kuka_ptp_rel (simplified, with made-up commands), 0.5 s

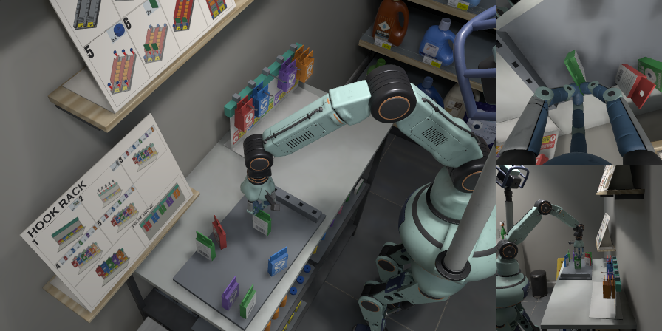R joints -33 36 87 -4 52 3, 468 304 979, -1 0 -100, 85 52 -1, 0, tips 0 -7 144, 7 5 146, -6 1 145. Torso joints 307. Base. Camera 97 997 2184, 31 -53 -79, -87 -50 0

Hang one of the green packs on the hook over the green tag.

PTP_REL {A1 7.47, A2 -8.22, A3 2.14, A4 1.91, A5 5.63, A6 6.66}
GRIP(42.4)
